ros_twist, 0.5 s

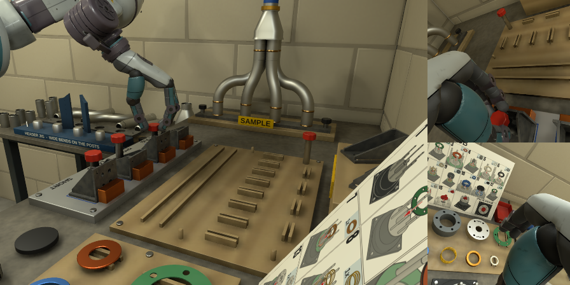R 692 -278 321, 0 0 -100, 95 -32 0, 119, tips 21 -14 152, 30 130 154, 6 130 155. L 654 259 95, -1 1 -100, -73 -69 0, 20, tips 21 -37 153, 34 -76 155, 8 -78 154. Base. Camera 1091 -311 295, -41 85 -33, 90 44 2

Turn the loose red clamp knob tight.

right_twist: {linear: {x: 0.000, y: 0.000, z: 0.000}, angular: {x: 0.00, y: 0.00, z: 0.00}}
right_gripper: {position: 0.119}
right_thumb: {thumb_x: 0.000, thumb_y: 0.000, thumb_z: 0.000}
right_index: {index_x: 0.000, index_y: 0.000, index_z: 0.000}
right_middle: {middle_x: 0.000, middle_y: 0.000, middle_z: 0.000}
left_twist: {linear: {x: 0.000, y: -0.001, z: 0.001}, angular: {x: -0.01, y: 0.01, z: -1.63}}
left_gripper: {position: 0.005}
left_thumb: {thumb_x: 0.002, thumb_y: -0.013, thumb_z: -0.006}
left_index: {index_x: 0.000, index_y: 0.005, index_z: -0.001}
left_middle: {middle_x: 0.000, middle_y: 0.007, middle_z: -0.003}
cmd_vel: {linear: {x: 0.000, y: 0.000}, angular: {z: 0.000}}
